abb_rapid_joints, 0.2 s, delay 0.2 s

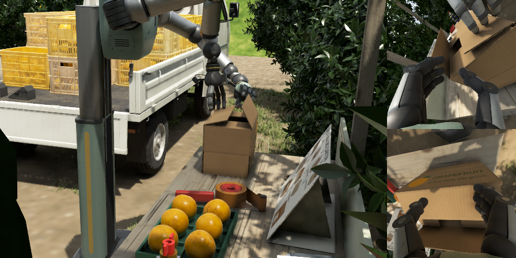R joints 110 -5 -124 110 -63 5 123, 413 -9 241, 11 -18 -98, 22 96 -16, 92, tips 0 -58 145, 23 51 146, 0 52 147, -23 58 145. L joints 60 54 -100 86 2 48 84, 534 115 244, 10 -98 -18, -52 10 -85, 27, tips 0 24 144, 23 -22 147, 0 -21 145, -23 -22 146. Torso joints 864. Base. Camera 533 -1872 683, -11 95 -28, 99 12 3
T_ROB_R: MoveAbsJ [109.6,-5.2,-123.6,110.0,-62.9,5.0,122.6], vmax, fine, tool0;
T_ROB_R: g_MoveTo 92.2;
T_ROB_R: Set_thumb [0.0,-58.3,145.1];
T_ROB_R: Set_index [23.0,51.0,146.5];
T_ROB_R: Set_middle [0.0,51.6,146.6];
T_ROB_R: Set_ring [-23.0,57.6,145.5];
T_ROB_L: MoveAbsJ [59.8,54.4,-100.4,86.1,2.2,47.5,84.2], vmax, fine, tool0;
T_ROB_L: g_MoveTo 27.4;
T_ROB_L: Set_thumb [0.0,23.7,144.5];
T_ROB_L: Set_index [23.0,-21.6,146.5];
T_ROB_L: Set_middle [0.0,-21.4,144.5];
T_ROB_L: Set_ring [-23.0,-22.0,146.2];
Set_torso [863.8];
Set_base [0.0,0.0,0.0];

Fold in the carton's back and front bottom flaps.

T_ROB_R: MoveAbsJ [116.8,-3.9,-116.8,116.3,-66.3,11.9,127.2], vmax, fine, tool0;
T_ROB_R: g_MoveTo 64.1;
T_ROB_R: Set_thumb [0.0,-46.9,145.1];
T_ROB_R: Set_index [23.0,32.3,146.5];
T_ROB_R: Set_middle [0.0,32.9,146.6];
T_ROB_R: Set_ring [-23.0,37.0,146.6];
T_ROB_L: MoveAbsJ [62.9,58.4,-99.5,88.2,-0.8,49.7,85.6], vmax, fine, tool0;
T_ROB_L: g_MoveTo 25.8;
T_ROB_L: Set_thumb [0.0,23.6,144.4];
T_ROB_L: Set_index [23.0,-20.8,146.5];
T_ROB_L: Set_middle [0.0,-21.1,146.6];
T_ROB_L: Set_ring [-23.0,-21.6,146.3];
